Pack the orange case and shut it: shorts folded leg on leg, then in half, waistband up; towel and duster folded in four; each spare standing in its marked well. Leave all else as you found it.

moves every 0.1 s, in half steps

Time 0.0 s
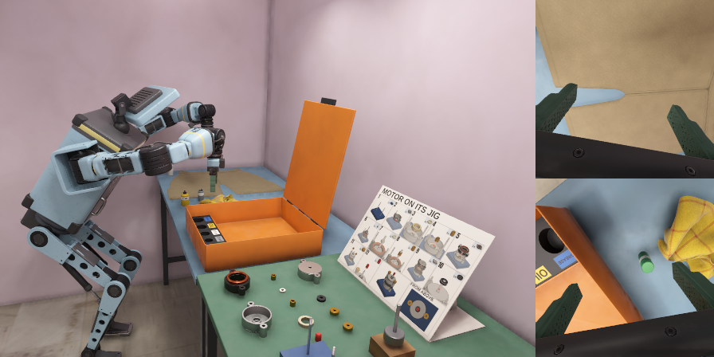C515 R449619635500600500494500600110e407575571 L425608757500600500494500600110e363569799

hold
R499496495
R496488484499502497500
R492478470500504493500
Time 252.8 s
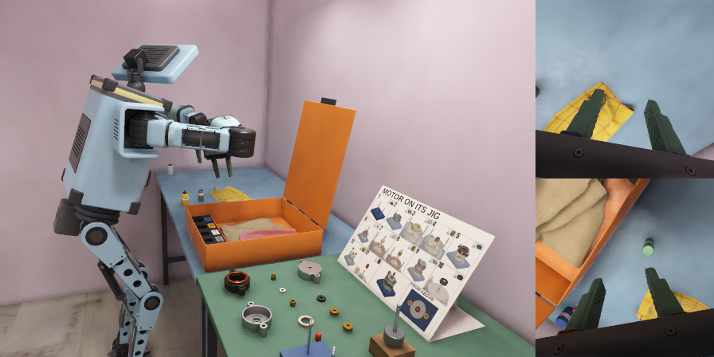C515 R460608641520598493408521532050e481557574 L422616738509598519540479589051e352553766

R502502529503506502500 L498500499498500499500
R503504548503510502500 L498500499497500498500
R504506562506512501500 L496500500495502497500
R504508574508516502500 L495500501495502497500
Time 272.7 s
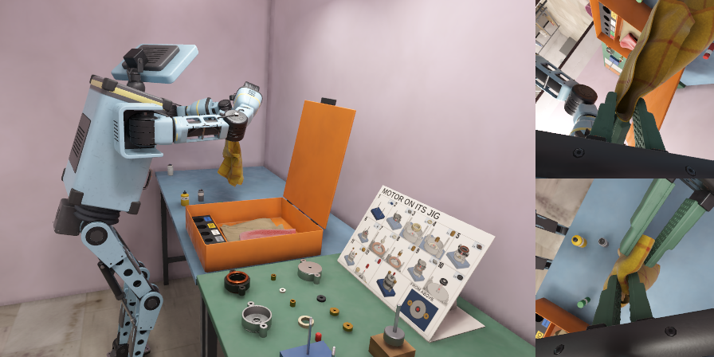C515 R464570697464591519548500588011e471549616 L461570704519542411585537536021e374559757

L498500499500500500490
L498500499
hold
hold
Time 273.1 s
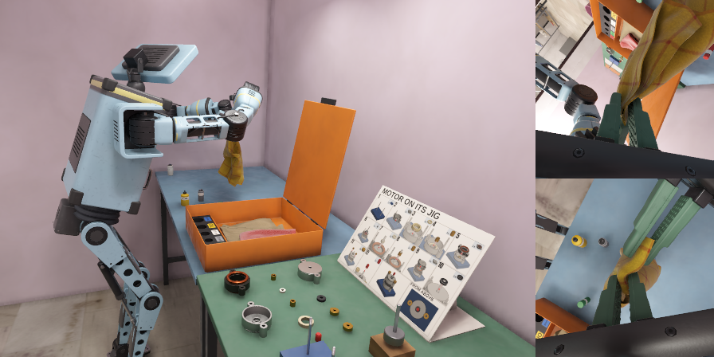C515 R463570697464591519548500588011e471549616 L460570704520542411585537536011e374559757

L500502500500500500494
L500502500500500500494
L500500500500500500504
hold
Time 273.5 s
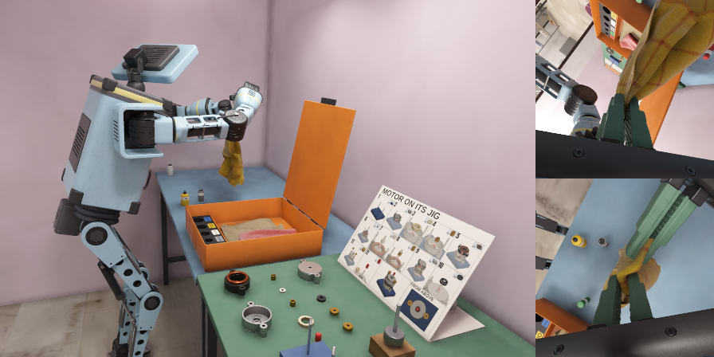C515 R464570697464591519548500587011e471549616 L460571704520542411585537536004e374559757

L500500500500500500495
hold
hold
hold
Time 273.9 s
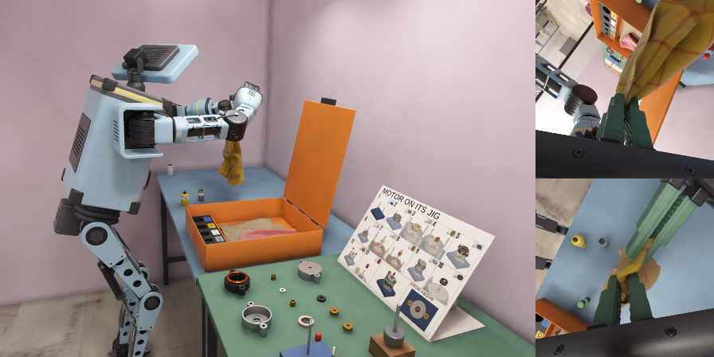C515 R464570697464591519548500588011e471549616 L460571704520542411585537536004e374559757

hold
hold
hold
hold
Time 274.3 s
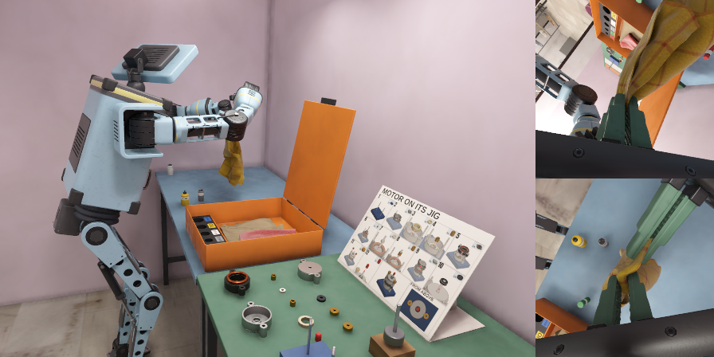C515 R464570697465591519548500587011e471549616 L460571704520542411585537536003e374559757

hold
hold
hold
hold
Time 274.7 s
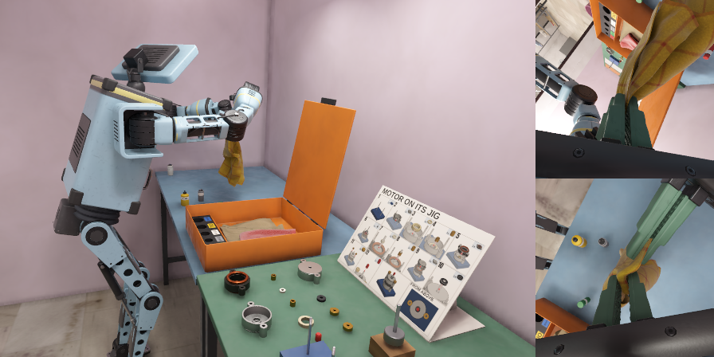C515 R464570697464591519548500587011e471549616 L460571704520542411585537536003e374559757

hold
hold
hold
hold
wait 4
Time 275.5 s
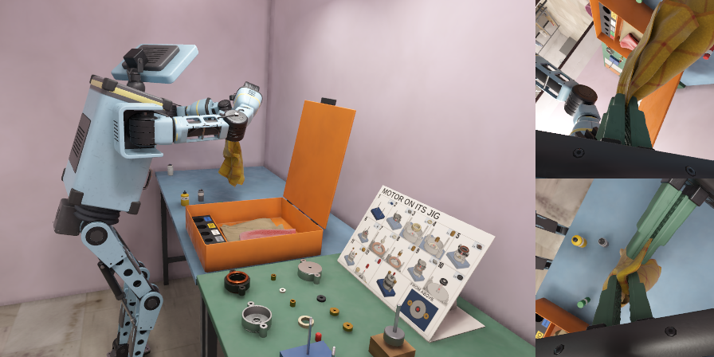C515 R464570697465591519548500587011e471549616 L460571704520542411585537536003e374559757

R501498498500500500505
R501496498500502500512
R503494499
R503492499500500500515
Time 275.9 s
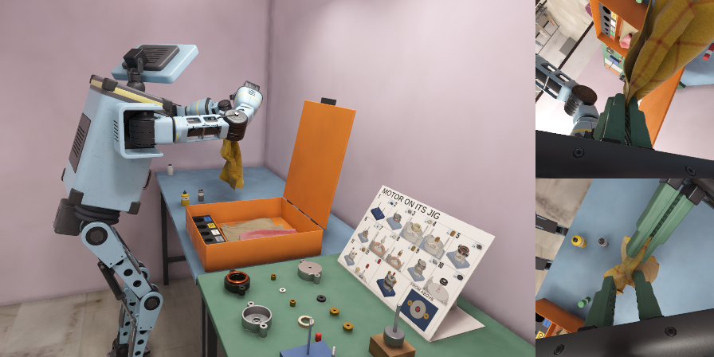C515 R464569697465591520549500587029e471549616 L460571704520542411585537536003e374559757

R503492499
R504492498500500500508
R504492498
hold
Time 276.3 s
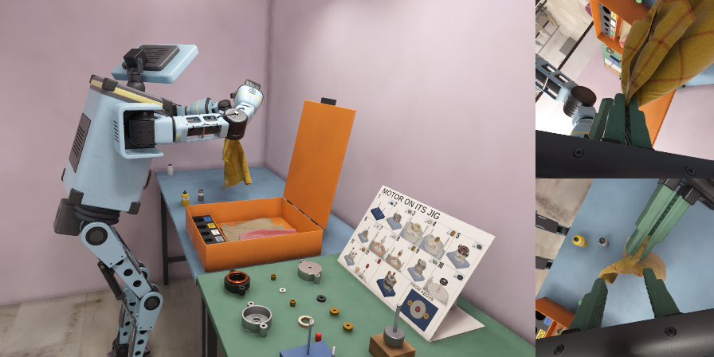C515 R465567696465591520549500587045e471548616 L460571704520542411585537536003e374559757

R500498500
hold
hold
R507494492500498500500 L499498502503500499500
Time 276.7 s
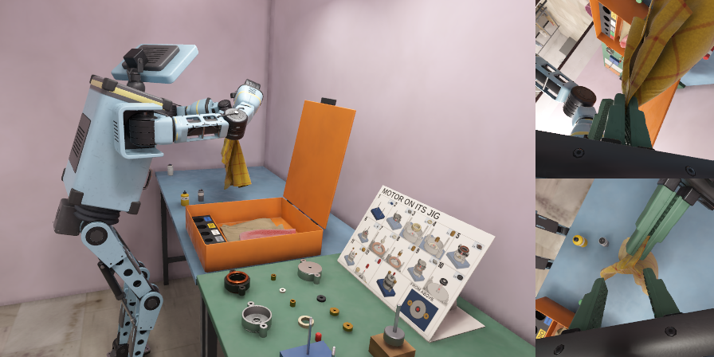C515 R465567696465591519549500587045e471548616 L460571704520542411585537536003e374559757

R513486482499496497503 L497494505508500498500
R522476469499494497500e510474474 L498490508512500495500
R529470461499494495505e512462467 L497486510516500493500
R533468454497492494500e511456465 L496484511519500490500
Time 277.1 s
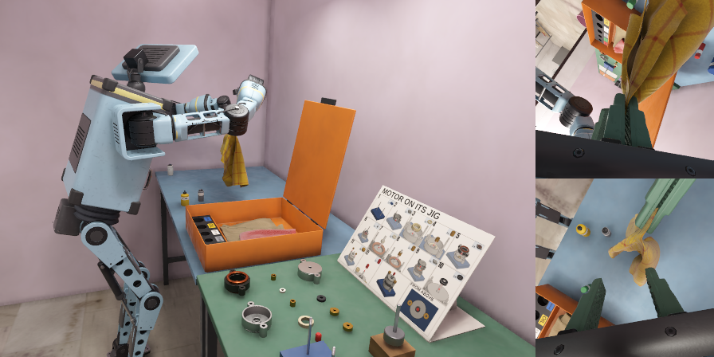C515 R470562689467593517545500589050e473543612 L460568706521549416587530540003e373556758

R529472452497490494500e509454464 L495480513524500491500
R524484458497488494500e507470467 L495486513524494495500
R518492464498484492505e505476475 L498482512522488499500
R512504467497482489500e505480475 L498488512520484502500
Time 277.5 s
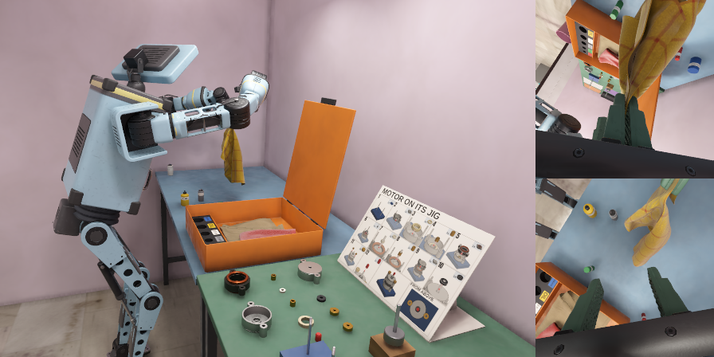C515 R475559681471595512536499593055e475536605 L459565709527562426585520549003e371549760

R508502470498480487500e503476470 L498482512520482502500
R505506471498478487500 L494484510520480505500
R504508472498478487505 L494484510519478506500
R501506473498480487500e503488474 L496484511520478505500
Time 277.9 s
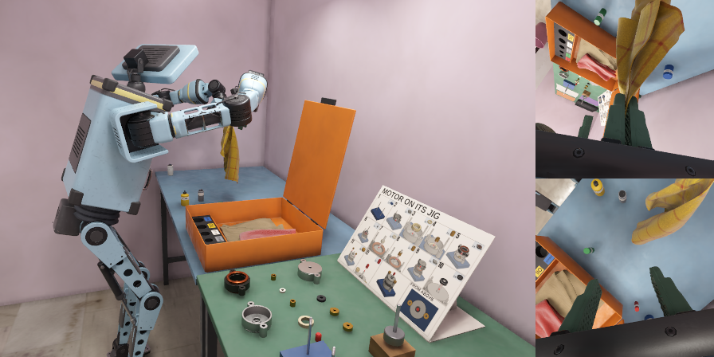C515 R476560674479597507520497598060e476533599 L458561711535573441576515564003e367541761

R500508475498480487500e501480473 L496486511520478505500
R498510476500478488500e502484476 L494486510520478505500
R497510477499478490505 L495484509519480506500
R497512477497480489500 L495486509519480506500
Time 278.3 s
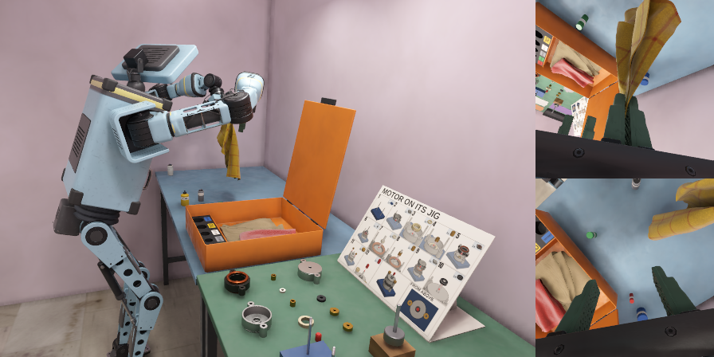C515 R475562669487599503504497600065e476530594 L457558713540582459564507576003e365533760

R496514479498480487503 L497488510522480506500
R496512479498478487500 L495488509522480506500e497460489
R496510479498478487500 L495488509520478505500e501458487
R495510481498480487500 L497488510519478506500e502462485
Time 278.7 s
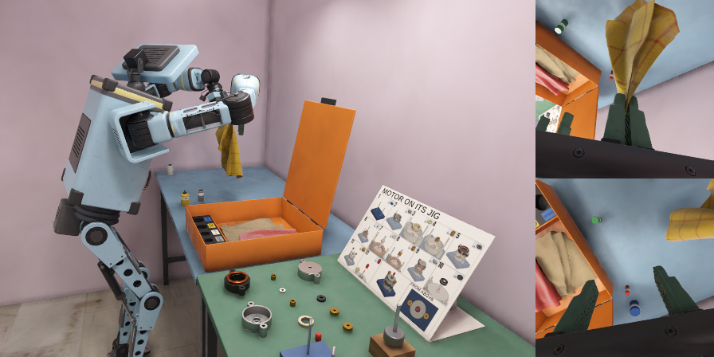C515 R474565665496600501488499599068e477530590 L456556715541588478551497586003e365525758

R494510483500480488505 L498490508517478507500
R496508484502480488500 L500488504509476508500
R496510484504480489500 L498492503500474509500
R496510484507480488500 L499492502494474510500
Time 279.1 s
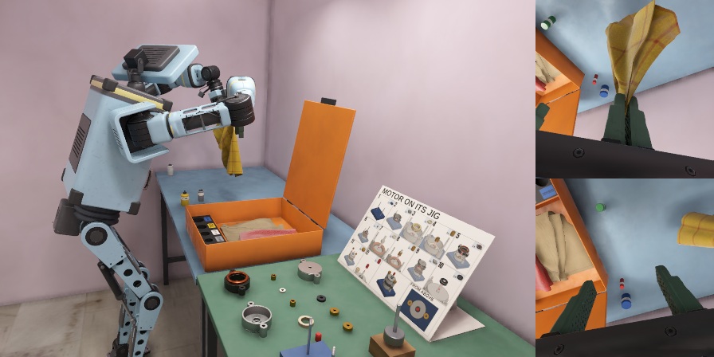C515 R473567661505600503473498596073e478531586 L456554716538592489535496594003e367520755

R493510484507478488504 L499490502493474512500
R493510484507480488500 L499490502494474510500
R494510483508480486500 L499492502494474510500
R491510483509480489500 L499494502493474512500
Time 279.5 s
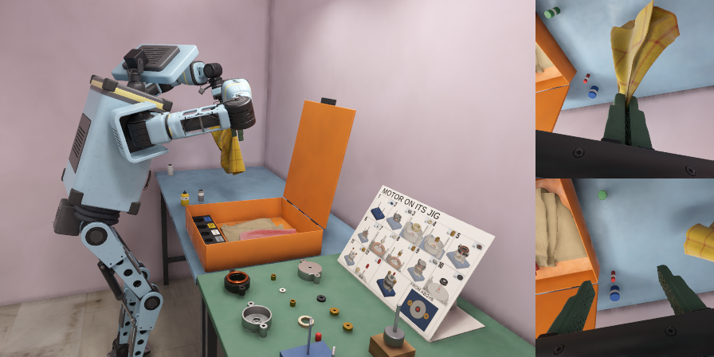C515 R472569657514598511458496591077e479533579 L455552717532594491516503599003e369517752

R491510483507480488505 L499492502494474510500e510486487
R492510486507480488500 L499492502494474510500e505482487
R489512487507480488500 L499492502494474510500
R489512487507480488500 L499494502494474510500
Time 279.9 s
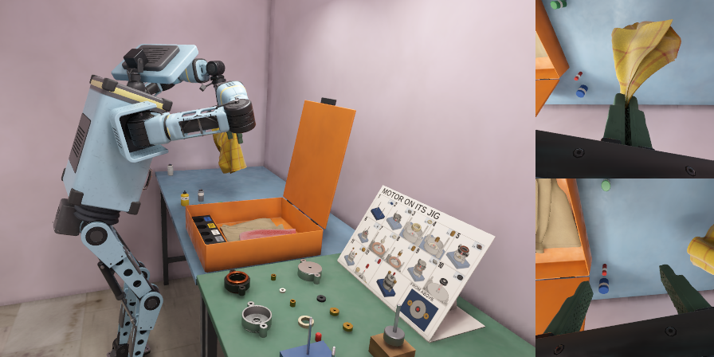C515 R470572654521596519444496583082e479534572 L455550717526596493496508600003e371514749

R492510486507480488504 L500496500494472510500
R491508488507480488500 L500494500494472510500
R490508490507480488500 L500494500492474509500
R488508493508478486500 L499496502491474511500
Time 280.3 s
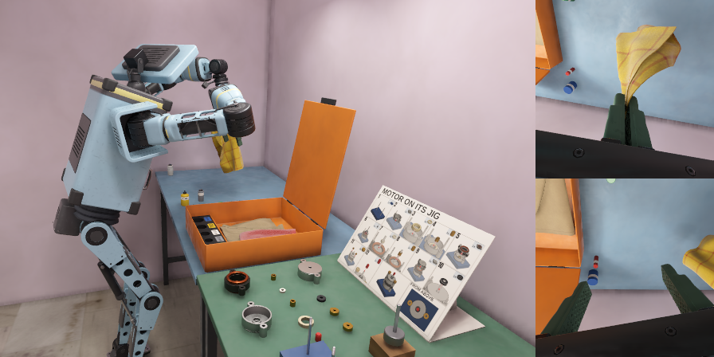C515 R468574652526593527432498573086e479537566 L455549717520598492475513596003e374513747

R490508494508480486504 L499496502493474512500
R491508495509480489500 L500496500494474510500
R492506498509480489500 L500496500494474510500
R490504501510482490500e496506475 L498498499492474509500e505492491
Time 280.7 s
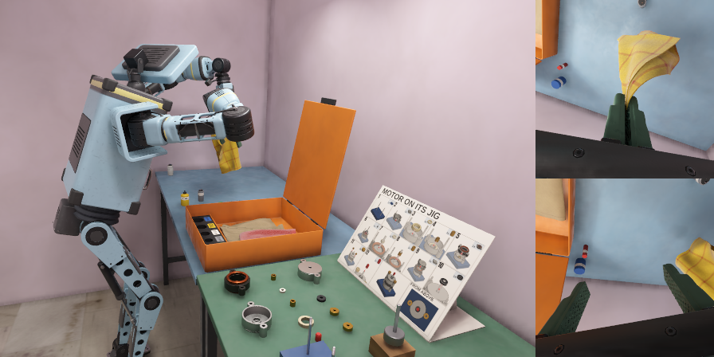C515 R465575651530588538422500562090e478539561 L455548717513599490456515589003e376512745

R489504503513484494503 L501500498492472507500
R491504504515486495500 L501498498493472505500
R490506506515486495500 L501500498492472507500
R489504507513486494500 L501498498492472507500
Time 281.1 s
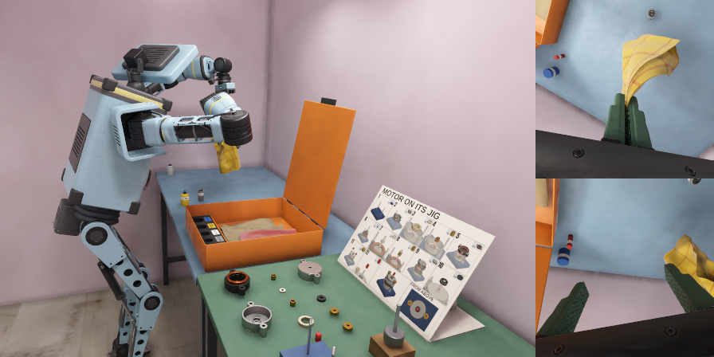C515 R463576652529582550415498553093e477542555 L455548717511599487438517576003e377511744

R488504509513486494500 L501500498492474507500
R487504511515484495500 L500498500493474505500
R486504513515484495503 L499498497492472507500
R488502514513486494500 L500498496490472506500e498492496
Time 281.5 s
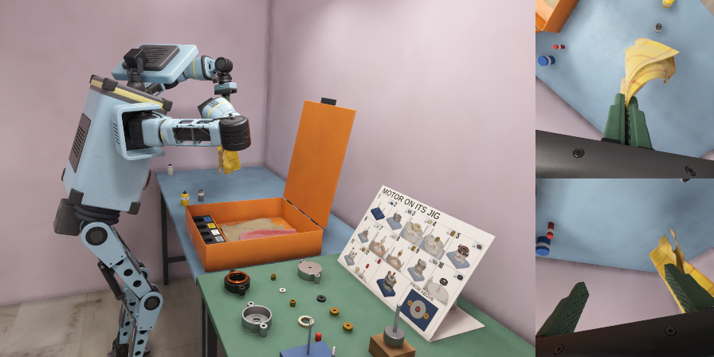C515 R460577655526575561410497543096e477546551 L455548716509598483423518561003e377511743

R487502515513486494504 L502500497492472507500
R486502517515486495500 L501498498493472505500
R486502517516486493500 L499496497493474505500
R486504520513484494500 L501498498492474507500
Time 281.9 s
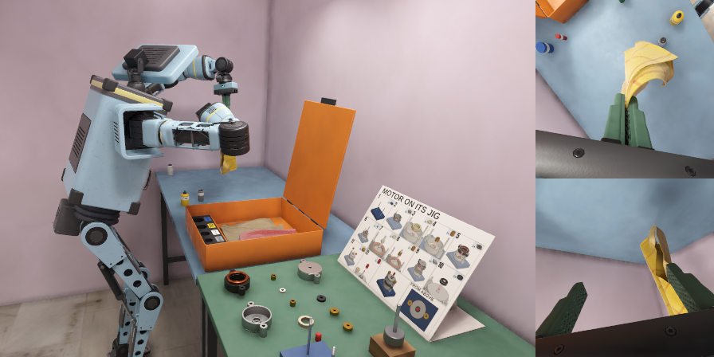C515 R457577658523567571405497533097e476549549 L455547716509597479411518543003e377510743

R487502523513484494500 L502500497492472507500
R489500524515486495500 L502500497492472507500
R487500523515486495503e498512499 L501498498493474505500
R485500522513486494500e500508500 L502498497493476505500
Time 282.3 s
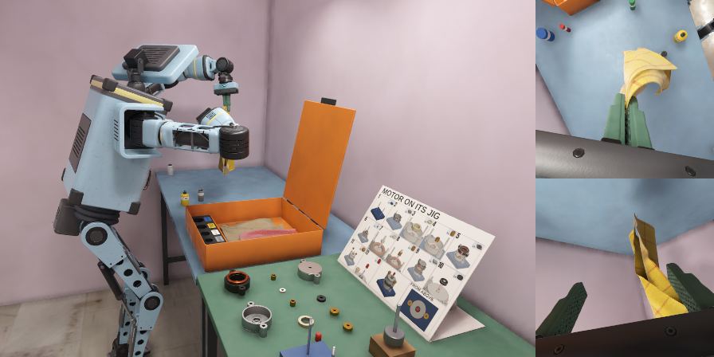C515 R454577663517558580402499522100e476553549 L456547715509596475404515523003e377510743

R486500520510488494500 L500500496493478505500
R489502515508492498500 L501502498494484503500
R495500509505494499500 L500500500496490502500
R498500503504496498500 L500498500497494501500
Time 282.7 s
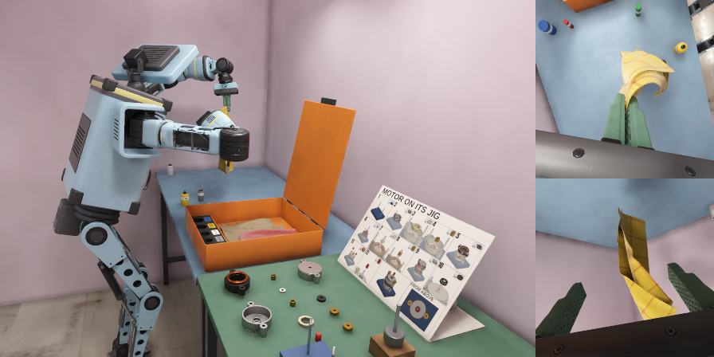C515 R453577666513554583401500516100e476554550 L456547715510596472402513512003e377510743

R499500502
hold
hold
hold
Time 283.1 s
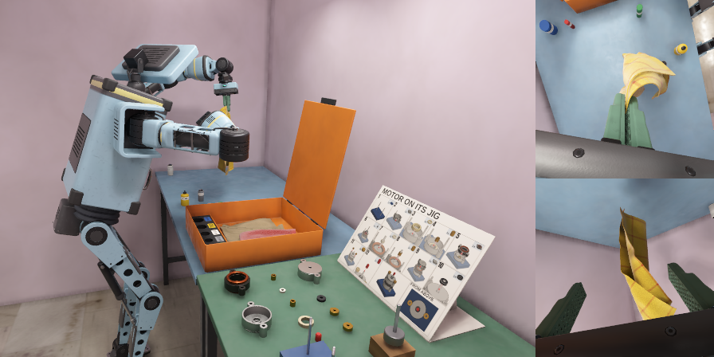C515 R452577666513553584401500515100e476555550 L456547715510595472402514512003e376510744

hold
hold
hold
hold
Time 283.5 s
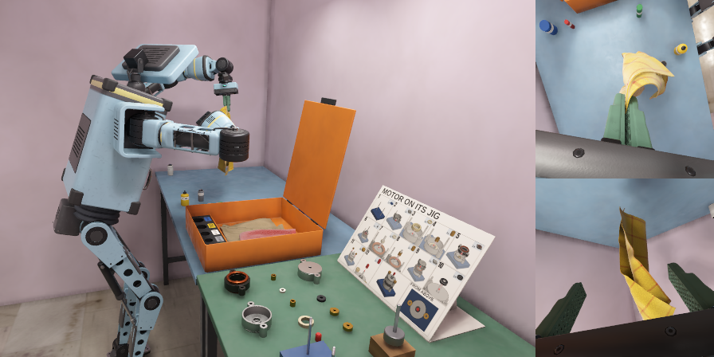C515 R452577666513553584401500515100e476555550 L456547715510595472402514512003e376510744

hold
hold
hold
hold
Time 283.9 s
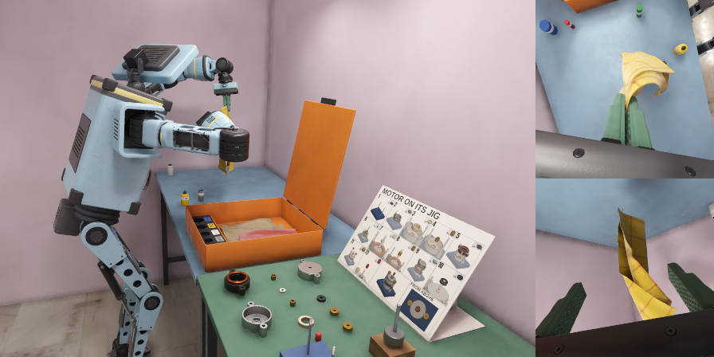C515 R452577666513553584401500515100e476555550 L456547715510595472402514512003e376510744

hold
hold
hold
hold
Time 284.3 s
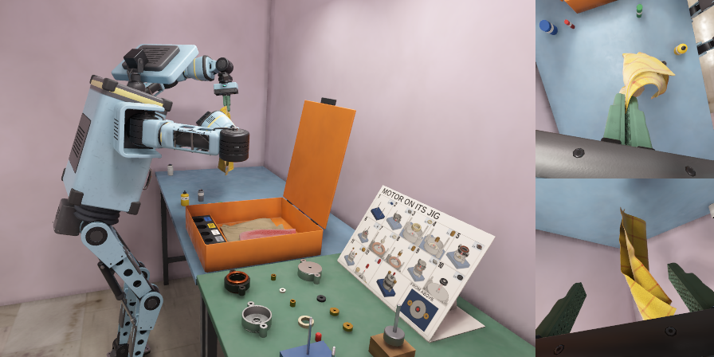C515 R452577666513553584401500515100e476555550 L456547715510595472402514512003e376510744

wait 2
L502502501504500500500
L502502504507500500500
L503504506512498500500
L504506509516498500500
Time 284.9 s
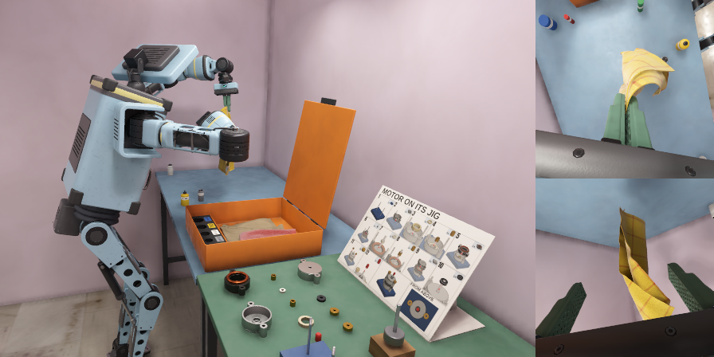C515 R452577666513553584401500515100e476555550 L456548716510597477402513512003e377509743

L506506510518500501500
L509506512521500500500
L508506514521498500500
L506506513522498501500
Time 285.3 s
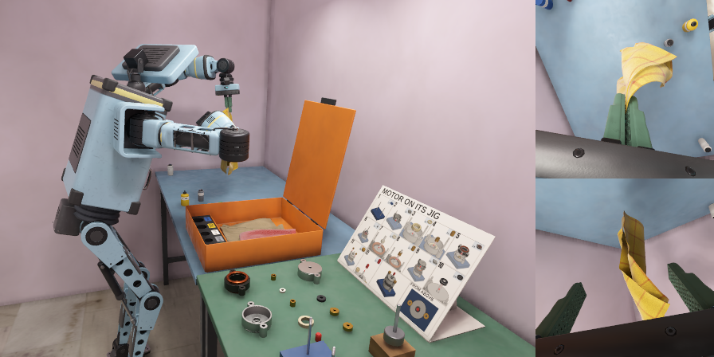C515 R452578666513553584401500515100e476555550 L458549718510599491402511513003e379507740

L508508514523498499500e505482480
L509506512522500499500
L506506513521500500500
L507506516522498501500
